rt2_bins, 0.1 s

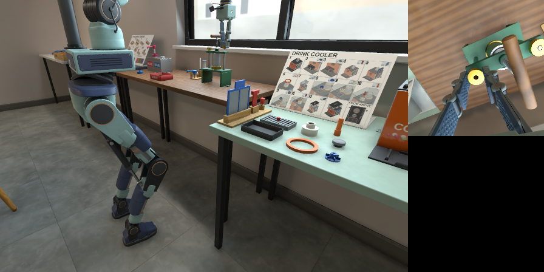R 633 -58 1010, 1 0 -100, 2 100 0, 27. Base. Camera -204 -1029 1036, 53 74 -42, 81 -58 0

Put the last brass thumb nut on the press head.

0 128 128 125 129 127 126 255 128 128 128
